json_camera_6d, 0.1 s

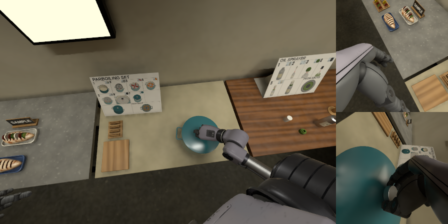R 196 120 784, 1 -3 100, -100 -7 0, 30, tips 15 23 124, 22 67 125, 5 68 125, -12 43 56, -28 40 51. L -468 256 420, 40 6 91, 90 -23 -38, 96, tips 15 12 123, 26 -105 124, 5 -106 125, -16 -106 122, -40 -102 103. Base. Head -35 66. Camera 933, 0 -41 -91
{"right": {"position": [0.196, 0.120, 0.784], "rotation": [-0.073, 0.997, 0.030, -0.997, -0.073, 0.004], "gripper": 0.030, "thumb": [0.015, 0.023, 0.124], "index": [0.022, 0.067, 0.125], "middle": [0.005, 0.068, 0.125], "ring": [-0.012, 0.043, 0.056], "little": [-0.028, 0.040, 0.051]}, "left": {"position": [-0.468, 0.256, 0.420], "rotation": [-0.190, -0.971, 0.144, 0.896, -0.231, -0.378], "gripper": 0.096, "thumb": [0.015, 0.012, 0.123], "index": [0.026, -0.105, 0.124], "middle": [0.005, -0.106, 0.125], "ring": [-0.016, -0.106, 0.122], "little": [-0.040, -0.102, 0.103]}, "base": [0.000, 0.000, 0.000], "head": [-0.612, 1.152]}

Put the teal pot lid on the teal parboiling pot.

{"right": {"position": [0.196, 0.121, 0.785], "rotation": [-0.072, 0.997, 0.031, -0.997, -0.072, 0.004], "gripper": 0.015, "thumb": [0.018, 0.058, 0.111], "index": [0.021, 0.050, 0.119], "middle": [0.005, 0.052, 0.118], "ring": [-0.012, 0.042, 0.056], "little": [-0.027, 0.040, 0.051]}, "left": {"position": [-0.468, 0.255, 0.420], "rotation": [-0.190, -0.971, 0.143, 0.896, -0.231, -0.379], "gripper": 0.096, "thumb": [0.015, 0.012, 0.123], "index": [0.026, -0.105, 0.124], "middle": [0.005, -0.106, 0.125], "ring": [-0.016, -0.106, 0.122], "little": [-0.040, -0.102, 0.103]}, "base": [0.000, 0.000, 0.000], "head": [-0.612, 1.152]}
